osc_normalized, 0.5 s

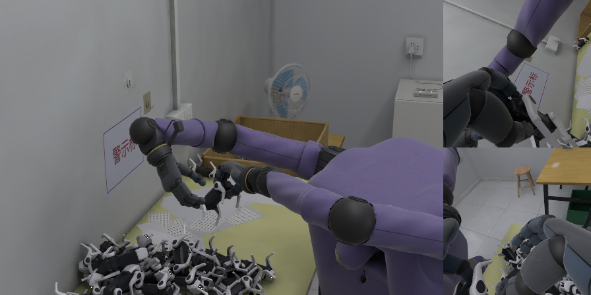R 507 -261 1074, -74 24 -63, 54 77 -34, 55, tips 17 5 106, 26 76 107, 7 76 107. L 431 -282 1060, 36 -60 -71, 19 79 -58, 23, tips 17 -19 105, 26 -58 106, 7 -58 106. Camera 1238 1220 1778, -44 -83 -34, -88 48 -1

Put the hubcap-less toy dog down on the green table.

[-0.356, -0.196, -0.120, 0.122, 0.007, 0.157, -0.19, -0.001, 0.011, -0.003, 0.000, -0.004, 0.000, 0.000, -0.004, 0.000, -0.317, 0.075, -0.088, 0.266, -0.354, -0.233, 0.79, 0.000, 0.000, 0.000, 0.000, 0.000, 0.000, 0.000, 0.000, 0.000]
